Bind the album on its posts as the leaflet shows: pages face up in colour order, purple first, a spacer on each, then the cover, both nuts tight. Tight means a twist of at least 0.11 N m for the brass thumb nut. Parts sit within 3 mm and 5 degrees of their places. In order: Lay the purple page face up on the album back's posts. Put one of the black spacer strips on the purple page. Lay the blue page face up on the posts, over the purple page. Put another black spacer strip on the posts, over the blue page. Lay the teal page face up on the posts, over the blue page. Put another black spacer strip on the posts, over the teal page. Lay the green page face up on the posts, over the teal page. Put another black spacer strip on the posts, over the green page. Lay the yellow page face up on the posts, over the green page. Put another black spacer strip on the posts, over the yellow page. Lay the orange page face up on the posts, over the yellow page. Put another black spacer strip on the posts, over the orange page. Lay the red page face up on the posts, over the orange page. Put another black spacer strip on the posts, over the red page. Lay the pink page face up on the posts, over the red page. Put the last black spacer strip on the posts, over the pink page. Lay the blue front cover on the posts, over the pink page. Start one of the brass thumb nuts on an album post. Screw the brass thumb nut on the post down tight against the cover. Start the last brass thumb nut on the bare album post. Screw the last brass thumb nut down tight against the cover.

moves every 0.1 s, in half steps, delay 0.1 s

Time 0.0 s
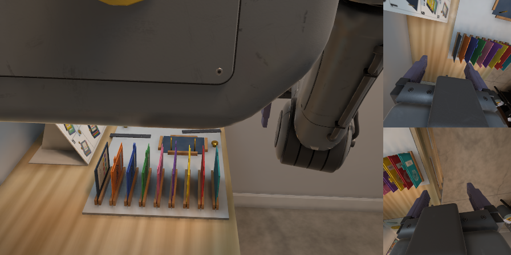C529 R565609452500600500600500498094e548566364 L430595469500600500600500499094e424556381

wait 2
L495498503501500502500
L488494507505502506500
L480490511508504509500
L473486513509506511500
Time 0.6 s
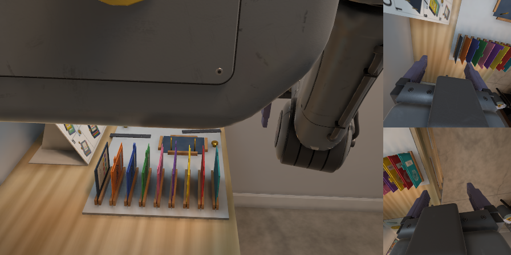C529 R565609452500600500600500498094e548566364 L428595470497600502600503497094e423556381

L470482516512506514500
L465480519515508519500
L461476519516510522500
L460474521518514524500
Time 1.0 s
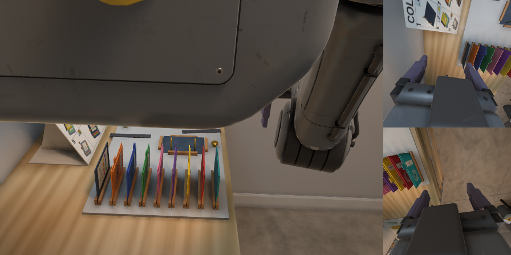C529 R565609452500600500600500498094e548565364 L420590475483597515598518492094e414556380

L461472519519516527500
L464472516519520527500
L467474513518524529500
L470478508516526530500
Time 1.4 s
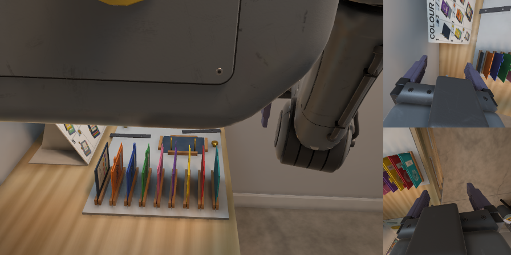C529 R565609452500600500600500498094e548565364 L413584478469590530591537483094e405556379

L475486499513528531500
L481494492511532531500e427480486
L484502483510534530500e425474485
L482508478506534527500e422470480
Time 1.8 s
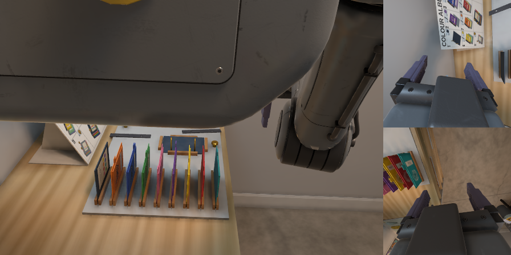C529 R565609452500600500600500498094e548565364 L407582477457575549571562468094e385551375

L478514470503532524500e421464478
R494502500 L496498501500500500500
hold
hold
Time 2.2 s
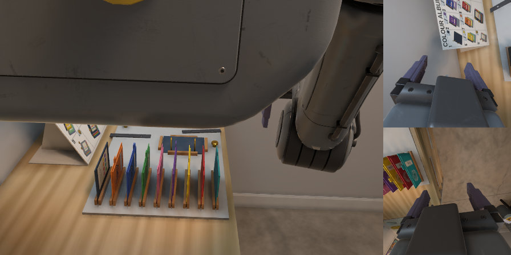C529 R565609451500600500600500498094e548565363 L408583476457574552568565465094e383550374

hold
hold
R498500501 L500498500
L506498500
L512498502
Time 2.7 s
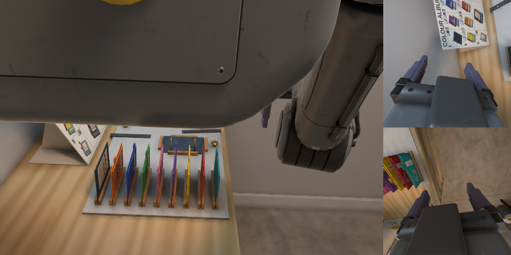C529 R565609452500600500600500498094e548565364 L408583475456574552568565465094e383551375

L516498501
R500498500
hold
hold
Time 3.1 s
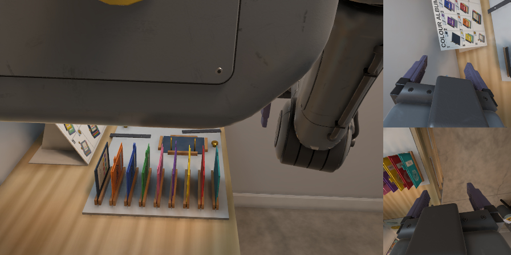C529 R564609452500600500600500498094e548565364 L410582476457574552568565465094e384551375

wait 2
L501498502501498498500
L503492511499490491500
L505490518497480482500
L509494517495472475500
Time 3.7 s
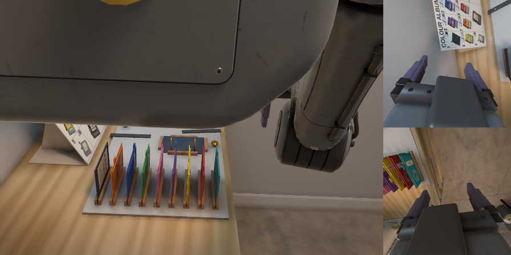C529 R564609452500600500600500498094e548565364 L411581477457576549573561468094e389552377

L512502510489466469500
L516512503485468466500
L521520494484474470500
L520522489486482479500
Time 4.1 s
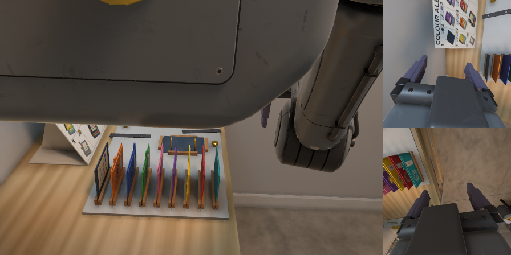C529 R565609452500600500600500498094e548565364 L413582479466587534589542481094e402555380

L512512493491490487500
L502504499
hold
hold
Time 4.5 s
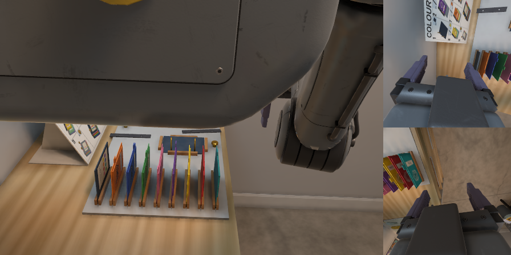C529 R564609452500600500600500498094e548565364 L416585478473593525594531487094e409555381

R500500500500500500460
R500500500500500500460
R500500500500500500460
hold
R500500500500500500460
